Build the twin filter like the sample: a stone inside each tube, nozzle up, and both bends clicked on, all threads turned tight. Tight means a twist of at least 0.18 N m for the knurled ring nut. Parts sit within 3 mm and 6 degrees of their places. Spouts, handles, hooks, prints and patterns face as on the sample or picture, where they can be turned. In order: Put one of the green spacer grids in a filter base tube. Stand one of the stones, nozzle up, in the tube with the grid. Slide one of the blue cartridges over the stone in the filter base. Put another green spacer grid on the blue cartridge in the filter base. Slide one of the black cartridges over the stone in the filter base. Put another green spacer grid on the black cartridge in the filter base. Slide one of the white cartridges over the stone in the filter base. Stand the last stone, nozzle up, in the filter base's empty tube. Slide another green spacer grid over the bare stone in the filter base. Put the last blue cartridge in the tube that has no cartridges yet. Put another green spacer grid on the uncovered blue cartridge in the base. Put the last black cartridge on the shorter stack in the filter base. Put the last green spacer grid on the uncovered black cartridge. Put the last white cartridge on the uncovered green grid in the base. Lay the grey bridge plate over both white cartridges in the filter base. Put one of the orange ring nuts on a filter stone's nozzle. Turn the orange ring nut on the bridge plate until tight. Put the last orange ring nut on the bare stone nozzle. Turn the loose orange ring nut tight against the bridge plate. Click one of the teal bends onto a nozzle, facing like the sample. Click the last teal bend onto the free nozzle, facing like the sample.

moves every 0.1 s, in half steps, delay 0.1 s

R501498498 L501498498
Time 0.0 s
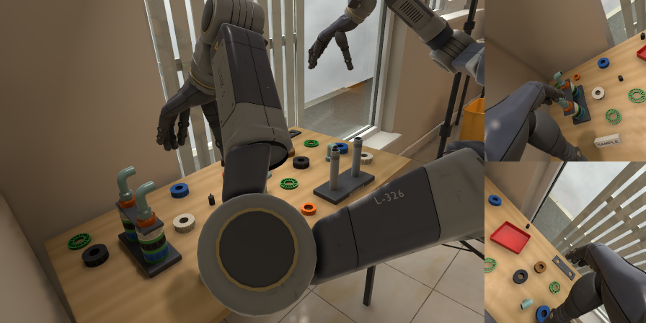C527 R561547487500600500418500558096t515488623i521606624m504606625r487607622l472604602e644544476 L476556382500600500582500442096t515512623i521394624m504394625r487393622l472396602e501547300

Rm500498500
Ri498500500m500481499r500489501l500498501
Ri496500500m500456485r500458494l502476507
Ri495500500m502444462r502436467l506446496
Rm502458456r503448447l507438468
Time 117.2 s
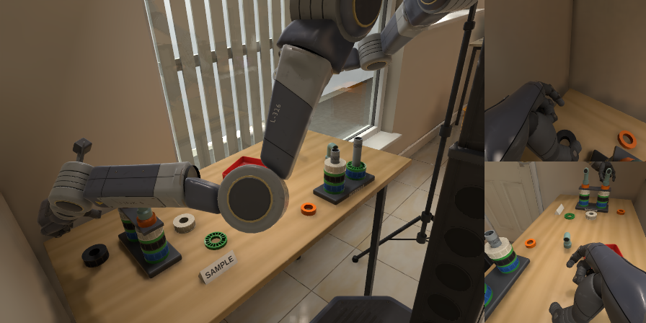C527 R533603488539580455424500435043t515507619i515587620m506543574r490540566l478539559e600544504 L398602393499580560600500501043t516493620i515414620m506457574r490460566l478461559e501561344

L503550499
L504530500
L504512500
hold
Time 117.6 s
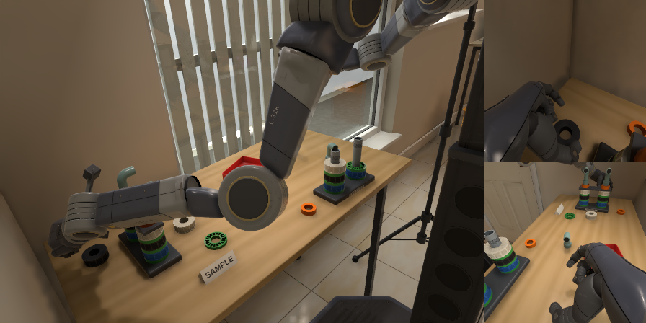C527 R533603487539580455424500435043t515507619i515587620m506543574r490540566l478539559e600544504 L398614393499580560600500501043t516493620i515414620m506457574r490460566l478461559e501563347

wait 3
L502496501
R504498502
L502496501
hold
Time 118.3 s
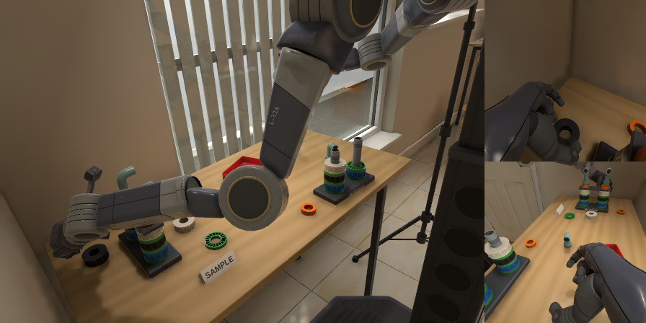C527 R533603488540580455424500434043t515507619i515587620m506543574r490540566l478539559e600544504 L398614393499580560600500501043t516493620i515414620m506457574r490460566l478461559e501563347

R503500499
hold
L503506499
L501520498
L502538501
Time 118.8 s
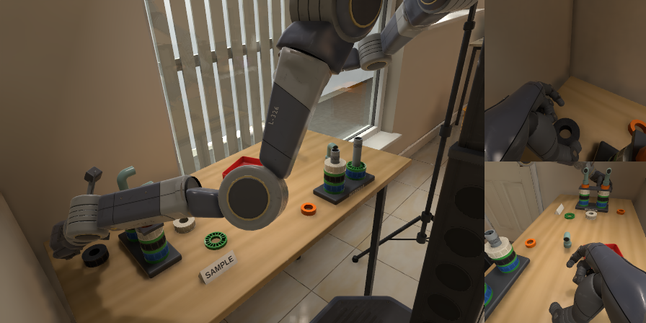C527 R533603488539580455424500435043t515507619i515587620m506543574r490540566l478539559e600544504 L398616393499580560600500501043t516493620i515414620m506457574r490460566l478461559e501563348

L502552501
L503548499
L503528499
L503512499
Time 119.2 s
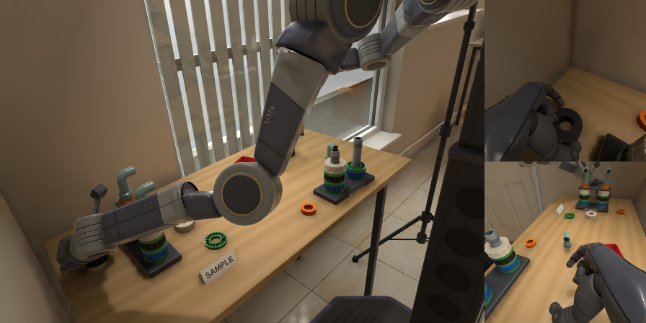C527 R533603488539580455424500435043t515507619i515587620m506543574r490540566l478539559e600544504 L398626393499580560600500501043t516493620i515414620m506457574r490460566l478461559e499563351

hold
hold
Lt499498497i500504494
Lt500490487i501510487
Lt500492495i500502500
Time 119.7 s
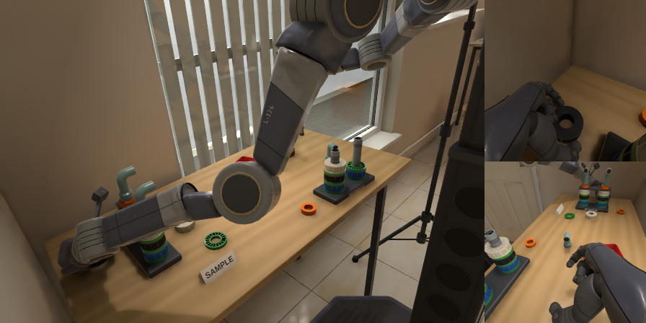C527 R533603488539580455424500435043t515507619i515587620m506543574r490540566l478539559e600544504 L398627393499580560600500501042t515492619i515415619m506457574r490460566l478461559e498563352

Lt500494498i500504501m500500498r500500498l501499498
Lt500493501i501508500m500500497r500500497
Lt501491498i502513494m500500497l501499497
Li501510496m500500497r500500497
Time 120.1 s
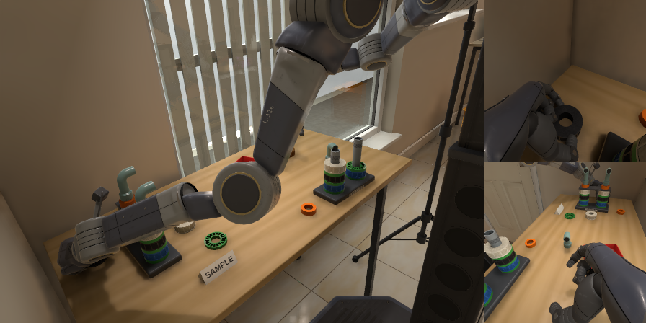C527 R533603488539580455424500435043t515507619i515587620m506543574r490540566l478539559e600544504 L398627393499580560600500501031t515485614i515420616m506456573r490460565l479461558e498563352

Lt501490498i501508498m500500497r500500497l500500498
Lt500490498m500500497l500500498
Li501508498m500500497r500500497l500500498
Lm500500497l500499498
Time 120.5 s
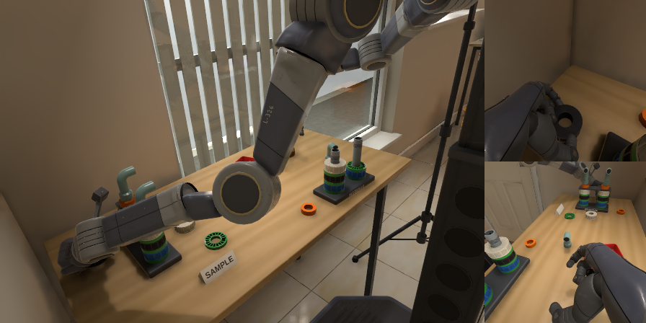C527 R533603488539580455424500435043t515507619i515587620m506543574r490540566l478539559e600544504 L398627393499580560600500501030t515484613i515422614m506456568r490460561l479460555e498563352

L502496501
L502488501t501491498m500500497r500499497l500499498
L503478499
L503460499
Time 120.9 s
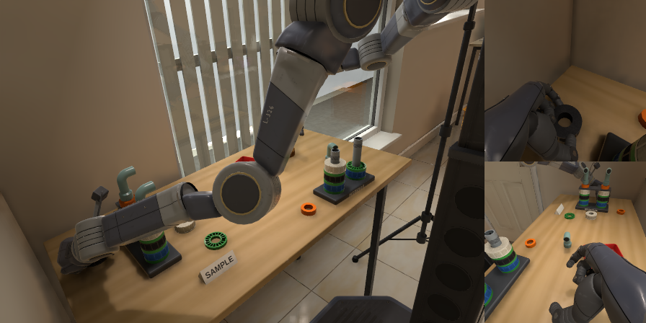C527 R533603488539580455424500435043t515507619i515587620m506543574r490540566l478539559e600544504 L398626393499580560600500501030t515484612i515421614m506456565r490459559l479459553e498563352

L503440499m500499499r499499499l500499499e509494475
L503422499e507490470
L503406499e506490472
L504398502m500499499r500498499e501488474
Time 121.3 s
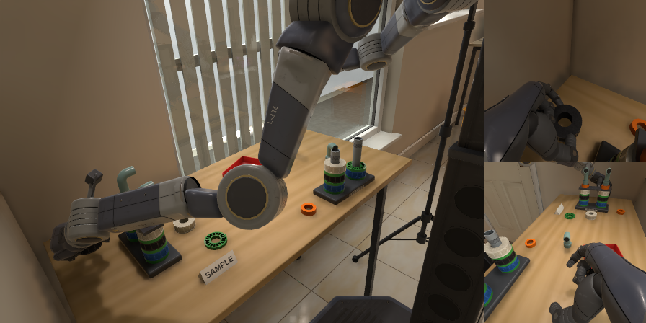C527 R533603488539580455424500435043t515507619i515587620m506543574r490540566l478539559e600544504 L398614393499580560600500502030t515484612i515421614m506456563r490458557l478458551e501562347

L502394501e493484475
L503392499503500499500e488478477
L503394499e484476477
L508400501500502500500e481474479
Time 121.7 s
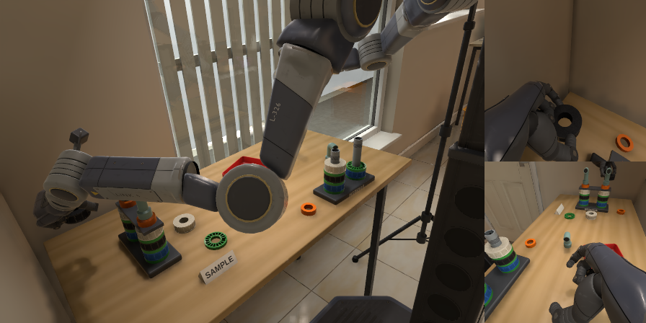C527 R533603488540580455424500435043t515507619i515587620m506543574r490540566l478539559e600544504 L398591393499580560600500502031t515484612i515421614m506455562r490457556l478458551e500559341

L515408505500506500500e482476481
L528426510500514500500e489482484
L545448518500520500500e499490487
L562470523502526501500e513502490
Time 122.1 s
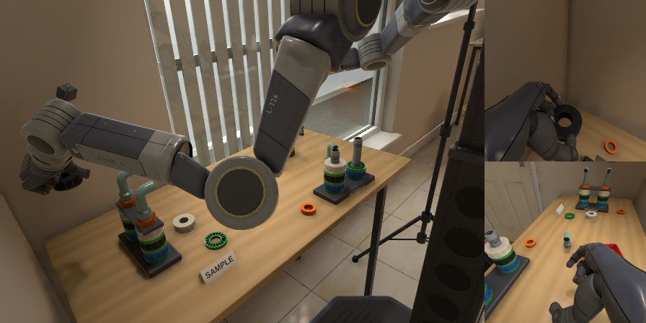C527 R533603488540580455424500434043t515507619i515587620m506543574r490540566l478539559e600544504 L401572394502580560600500497031t515484612i515421614m506455562r490457556l478458551e497554337

L574486526502532501500e520510494
L581494529500536500500e521512498
L585498531501536498500e520512500
L584500533501536498500e519520513
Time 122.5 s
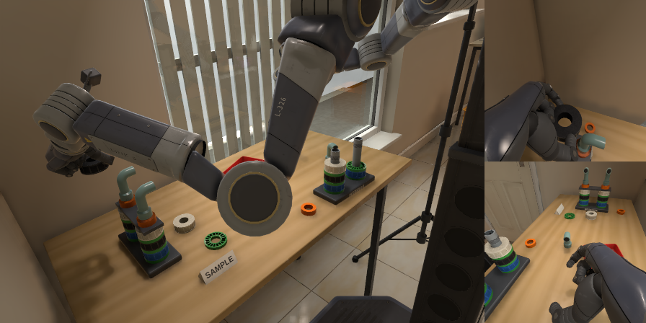C527 R533603488540580455424500435043t515507619i515587620m506543574r490540566l478539559e600544504 L417567400515580558597500474031t515484612i515421614m506455562r490457556l478458551e502556335

L584498533500536500500e518532534
L584498533500536500500e516532538
L582498532500536500500e515522526
L582498532500538500500e513520530
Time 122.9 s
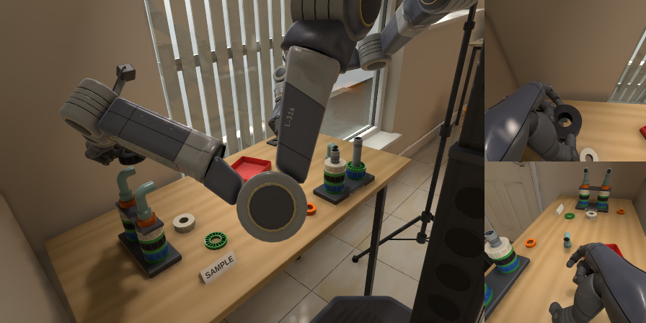C527 R533603488539580455424500435043t515507619i515587620m506543574r490540566l478539559e600544504 L436568407530580552586500449031t515484612i515421614m506455562r490457556l478458551e507562341

L585498531501538498500t502491498
L584498533501536498500
L584500533500536500500
L584498533500536500500
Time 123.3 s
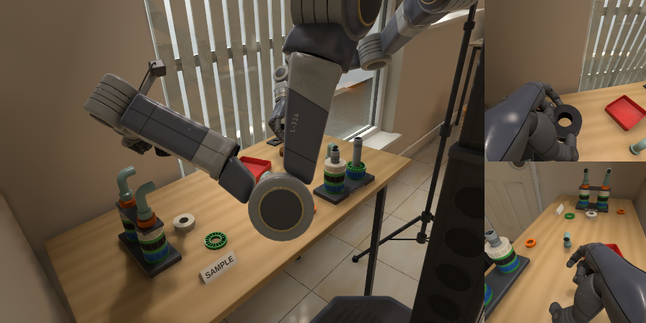C527 R533603488539580455424500434043t515507619i515587620m506543574r490540566l478539559e600544504 L454568414544580541569500427031t516484611i515421614m506455562r490457556l478458551e510566346

L584498533500536500500
L584498533500536500500e503506508
L584500533501536498500e501504507
L585500531501536498500e498500504
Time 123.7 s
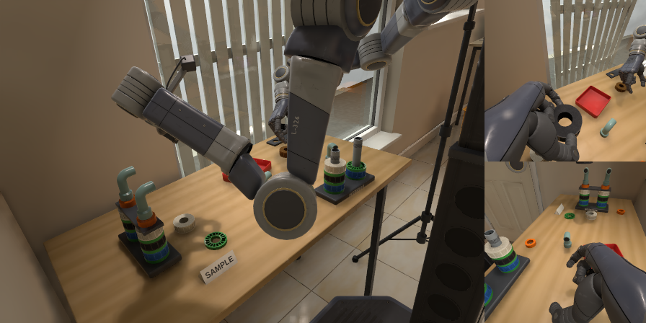C527 R534603488539580455424500434043t515507619i515587620m506543574r490540566l478539559e600544504 L471568420552580530549500413031t516484611i515421614m506455562r490457556l478458551e512568349

L587498532500536500500e494500504
L584498533500534500500e491502509
L586500534500534500500
L586504534500536500500
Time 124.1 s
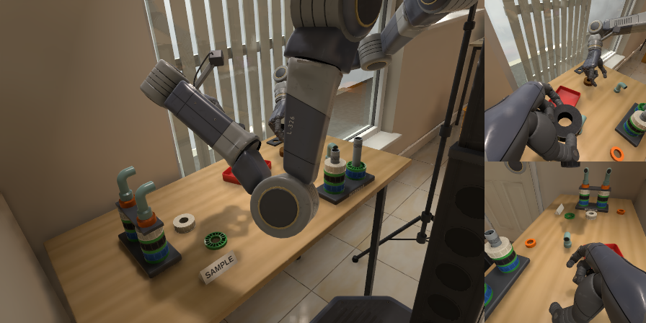C527 R534603488539580455424500435043t515507619i515587620m506543574r490540566l478539559e600544504 L492568428559580512520500402031t516484611i515421614m506455562r490457556l478458551e512569350

L584506533500536500500
L585512531500536500500
L587516532501534498500e488500523
L587518532501534498500
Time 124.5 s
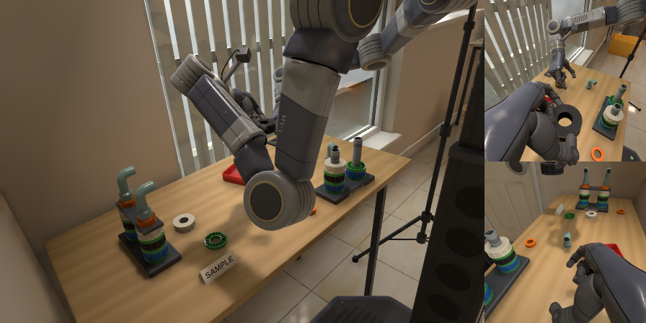C527 R534603488539580455424500435043t515507619i515587620m506543574r490540566l478539559e600544504 L509569434560580497495500400031t516484611i515421614m506455562r490457556l478458551e510570355

L586520534500534500500
L586522534500534500500
L587520532502534501500
L587520532502536501500t499491498
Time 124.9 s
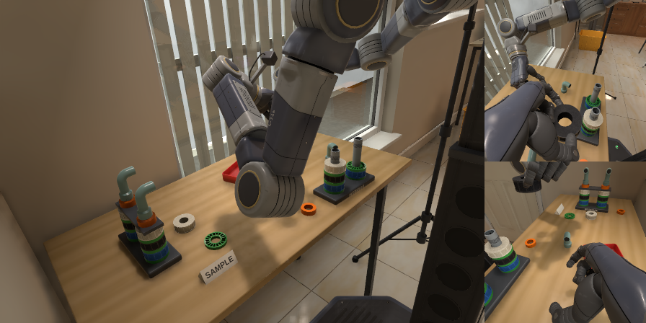C527 R534603488539580455424500434043t515507619i515587620m506543574r490540566l478539559e600544504 L530574441557580478465499406031t516484611i515421614m506455562r490457556l478458551e506570362

L587520532500536500500
L587520532501534498500
L587520532503534499500
L587520532502534501500
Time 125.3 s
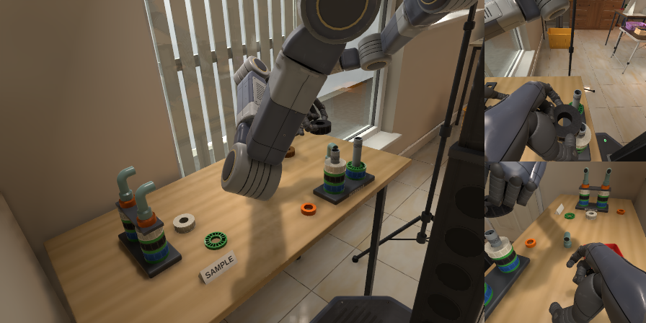C527 R534603488539580455424500434043t515507619i515587620m506543574r490540566l478539559e600544504 L547578447549580465443499418030t515483611i515421613m506455562r490457556l478458551e498567376

L587520532502532501500
L580522531501530498500
L571524527501528498500
L555522520503522499500
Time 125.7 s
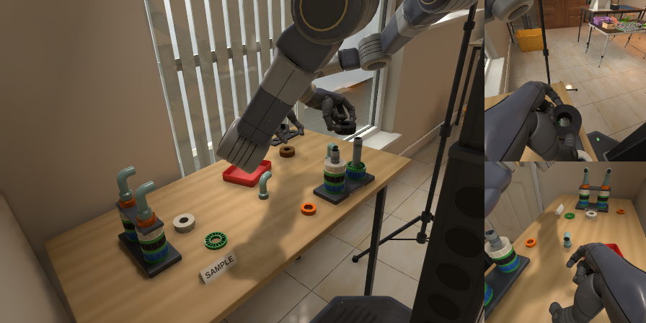C527 R534603488539580455424500434043t515507619i515587620m506543574r490540566l478539559e600544504 L568584455537580452421499438030t515483611i515421613m506455562r490457556l478458551e497563396

L536518514503514499500
L519514506
L506510501500502500500
L501506498500500500500
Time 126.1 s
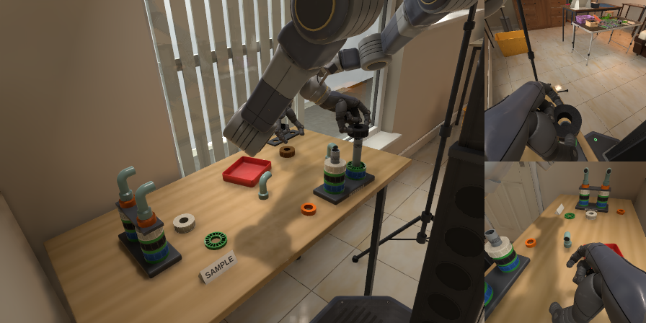C527 R534603488539580454424500434043t515507619i515587620m506543574r490540566l478539559e601544504 L577589458531580448414500448030t515483611i515421613m506455562r490457556l478458551e500560407

hold
hold
hold
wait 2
L497500497
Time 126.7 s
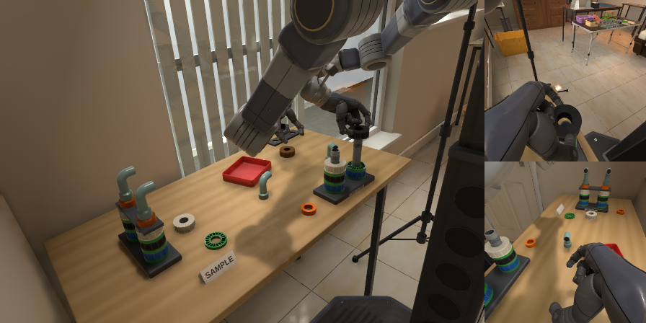C527 R534603488539580454424500435043t515507619i515587620m506543574r490540566l478539559e601544504 L577590458531580448414500448030t515483611i515421613m506455562r490457556l478458551e500560407

hold
L500500496
hold
hold
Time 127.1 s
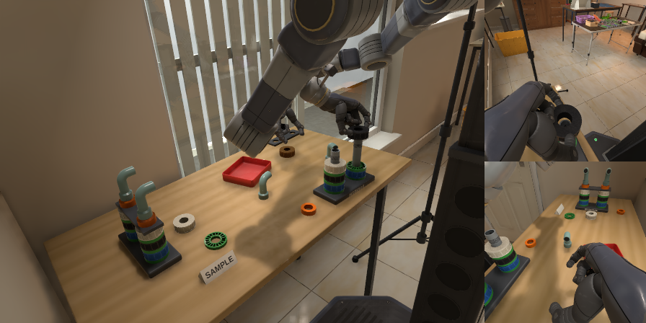C527 R534603488539580454424500435043t515507619i515587620m506543574r490540566l478539559e601544504 L576590458531580448414500448030t515483611i515421613m506455562r490457556l478458551e500561406

L501500498
L502502496501500503500t502491498
L502504495
L502506495498500504500
L502510496
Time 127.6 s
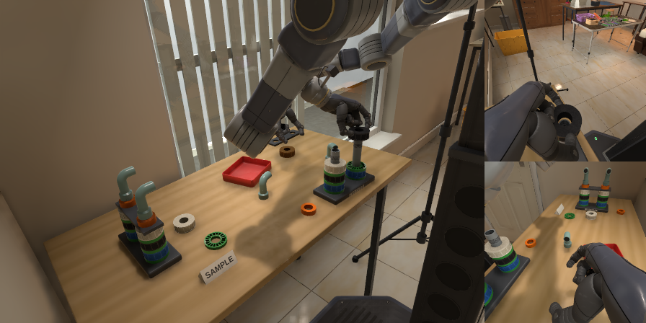C527 R534603488539580454424500435043t515507619i515587620m506543574r490540566l478539559e601544504 L577591458530580448414499448030t516483611i515421613m506455562r490457556l478458551e500561406

L501512498
L501510498
L499506497
hold
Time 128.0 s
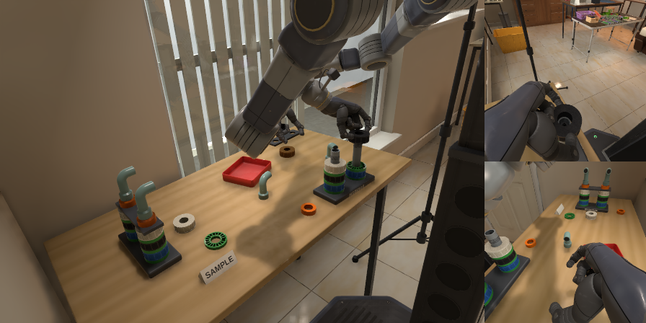C527 R534603488539580454424500435043t515507619i515587620m506543574r490540566l478539559e600544504 L577593458529580448414497448030t516483611i515421613m506455562r490457556l478458551e501561406

hold
hold
L501504498
L501512498
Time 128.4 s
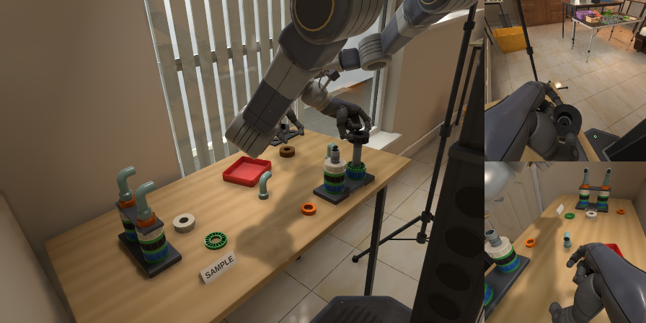C527 R534603488539580454424500435043t515507619i515587620m506543574r490540566l478539559e601544504 L577593458529580448414497448030t516483611i515421613m506455562r490457556l478458551e501561406

L502524496
L502538496e502504495
L501552498e504506495
L499558497e511508494
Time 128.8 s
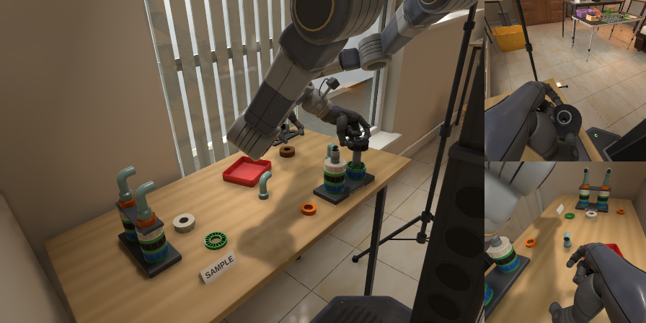C527 R534603488539580454424500435043t515507619i515587620m506543574r490540566l478539559e601544504 L577600458529580448414498448030t516483611i515421613m506455562r490457556l478458551e502562405

L500556496502500501500e513508495
L501548498t500494499i501507499
L501532498t500498500i500502500
L501516498t500501501i500499501
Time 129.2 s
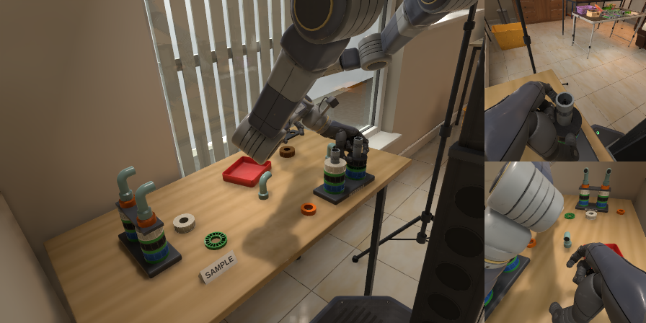C527 R534603488539580455424500435043t515507619i515587620m506543574r490540566l478539559e600544504 L577612457529580448414497449031t516483611i515421614m506455562r490457556l478458551e504564404

Lt500501503i500498504
Lt500502505i500497506
L497492503t500503507i500497507
L492482508i500499503
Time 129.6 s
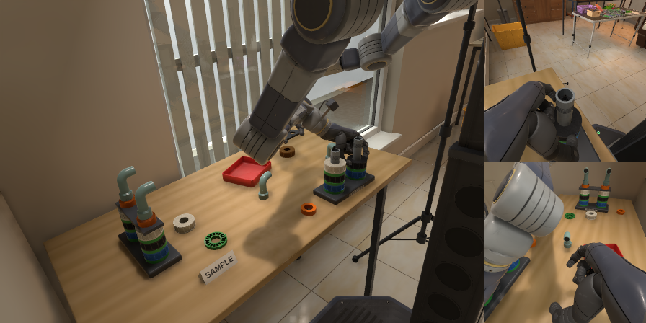C527 R534603488539580454424500435043t515507619i515587620m506543574r490540566l478539559e600544504 L577613458529580448414497448035t516486615i515417619m506455562r490457556l478458551e505564404

L487468514500498500500t500504504i500499501m500501505r500502503l501502503
L477458516500496500500t500504501i500499499m500502507r500504505l500501503
L465452515500488500500t499504500i500498499m500501508r500501505l501502505
L453448508500482500500t499503500m500501507r500501503l500501502
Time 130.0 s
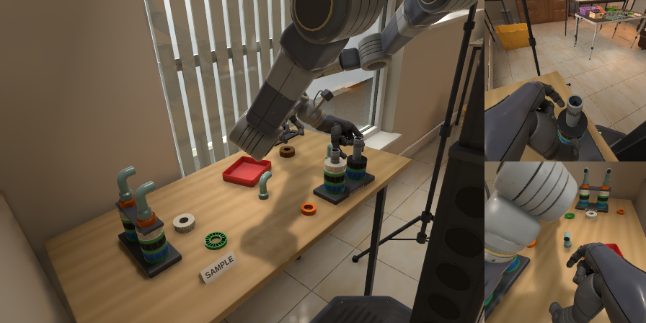C527 R534603488539580454424500435043t515507619i515587620m506543574r490540566l478539559e600544504 L573606461530580449416498446039t516490619i515415621m506456568r490460559l478459554e503562405

L443450496501476498500i500498500m500500505r500500502l500500502e470504454
L434454486501470498500i500499500r500500502l500500502
L430456480500466500500t500501500r500500502
L431456478500466500500r500500502
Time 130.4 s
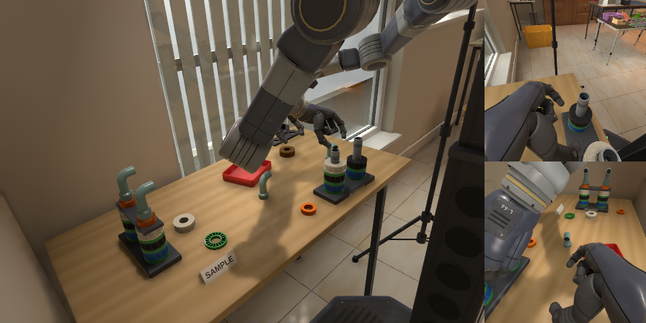C527 R534603488539580454424500435043t515507619i515587620m506543574r490540566l478539559e601544504 L559595461541580457429499430042t515492619i515414620m506457574r490459563l478460557e497564395

L433456479500466500500r500500502l500500502
L433458479498466499500r500500502
L430458480498468499500r500500502
L430458480500468500500l501501501e508504453
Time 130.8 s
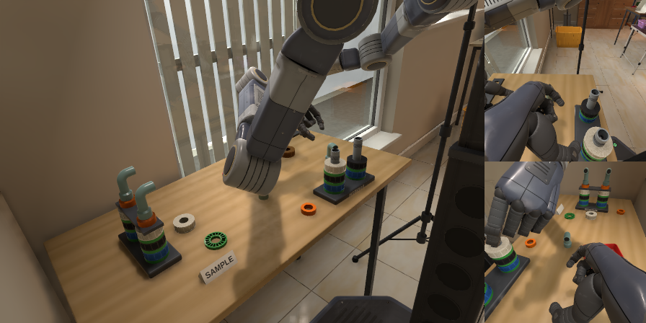C527 R534603488539580454424500435043t515507619i515587620m506543574r490540566l478539559e601544504 L546587457550580468448499415043t515493619i515414620m506456574r490459565l478460559e499568379

R494498489500504500500 L431458478500466500500
R485498474500508500500 L431458478500466500500
R474498456500514500500 L433456479500466500500
R461500439500520500500 L434456477500466500500
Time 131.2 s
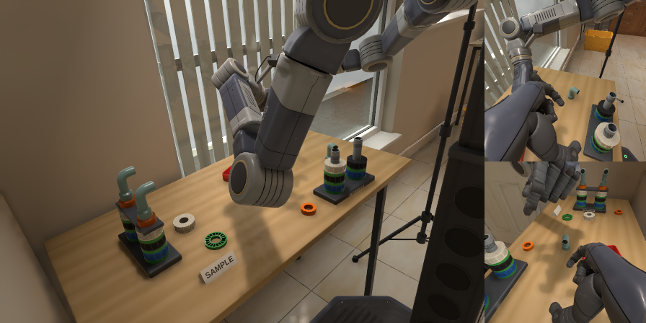C527 R532603485538580453423500437043t515507619i515587620m506543574r490540566l478539559e601545504 L530577454557580483472499404043t515493619i515414620m506456574r490460566l479461560e503569369

R452500426500526500500 L433456479500466500500
R445500417500528500500e503522484 L433458479500466500500
R440498412500530500500e498518484 L433460479499466502500
R441498411500530500500e494520480 L433464479500466500500
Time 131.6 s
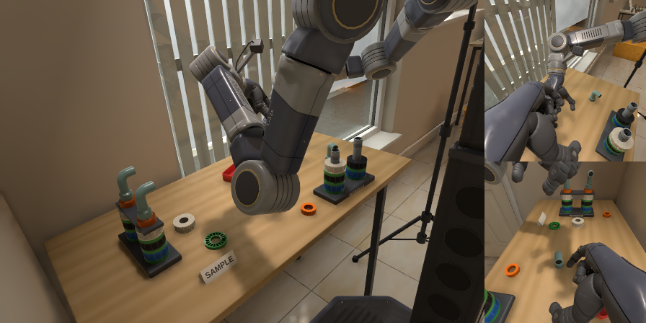C527 R521603470529580447412500452043t515507619i515587620m506543574r490540566l478539559e602550500 L515567450560580499499500400043t515493619i515414620m506456574r490460566l479461560e505570363

R443500411502530501500e490520478 L431470478500466500500
R443504411501532503500e483516479 L429478477500466500500
R443508411499532502500 L426488478500466500500
R443514411500530500500 L426496478500468500500e501496483
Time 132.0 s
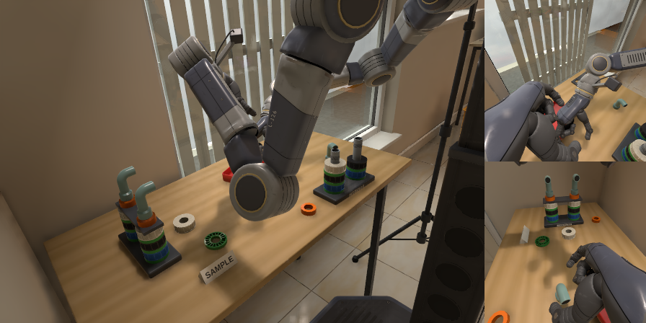C527 R505603447514580441403500476043t515507619i515587620m506543574r490540566l478539559e600554496 L497561445557580517529500404043t515493619i515414620m506456574r490460566l479461560e505569360

R444522414502530501500 L435498480500472500500e500496485
R444528414502530501500 L446498485501476503500e502498490
R443530416500532500500 L463500490501482503500
R446530415499532502500 L477498492500488500500
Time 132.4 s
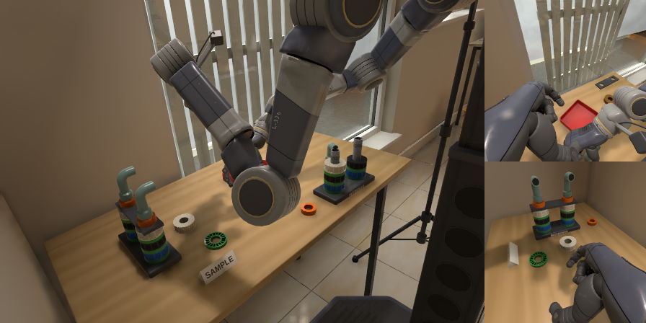C527 R493607430503580440400501496043t515507619i515587620m506543574r490540566l478539559e590556490 L484560442553580528546500411043t515493619i515414620m506456574r490460566l479461560e505568357

R446530415501532503500 L491498496500494500500
R445530417502530501500
R452528426502528501500
R459524438502524501500
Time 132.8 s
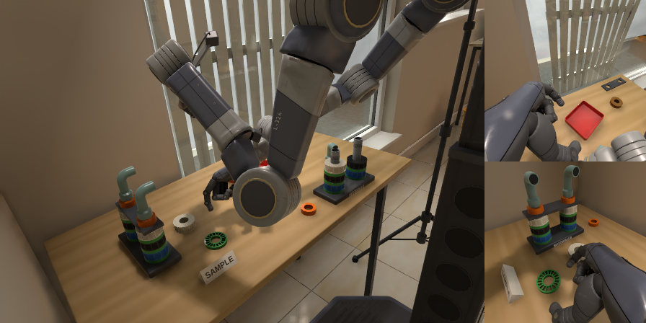C527 R480614411489579440402501519043t515507619i515587620m506543574r490540566l478539559e579560475 L480560441551580531551500414043t515493619i515414620m506456574r490460566l479461560e506568356

R474518456502518501500
R485512474502512501500
R493508490
R499502497
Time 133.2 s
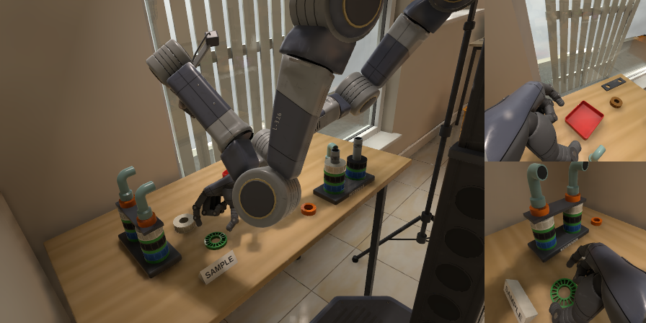C527 R472618400481580443405500532043t515507619i515587620m506543574r490540566l478539559e574563461 L480560441551580531551500414043t515493619i515414620m506456574r490460566l479461560e506568356

hold
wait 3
L504498500
L506498501
hold
